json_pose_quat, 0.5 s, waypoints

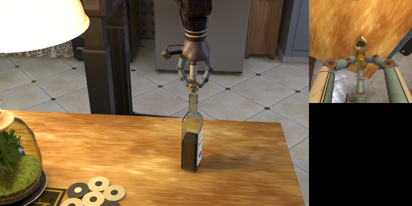R 381 -846 326, 0 0 -100, -3 100 0, 27, tips 0 -22 146, 19 11 146, -18 10 146. Camera 473 -1832 867, -18 83 -52, 98 20 -2
{"arm": {"position": [0.381, -0.846, 0.326], "rotation": [0.001, -0.016, 1.000, 0.000], "gripper": 0.027, "thumb": [0.000, -0.022, 0.146], "index": [0.019, 0.011, 0.146], "middle": [-0.018, 0.010, 0.146]}}

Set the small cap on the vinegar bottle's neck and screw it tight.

{"arm": {"position": [0.382, -0.846, 0.321], "rotation": [0.000, -0.015, 1.000, 0.000], "gripper": 0.012, "thumb": [0.000, -0.009, 0.140], "index": [0.001, 0.002, 0.138], "middle": [0.000, 0.001, 0.137]}}
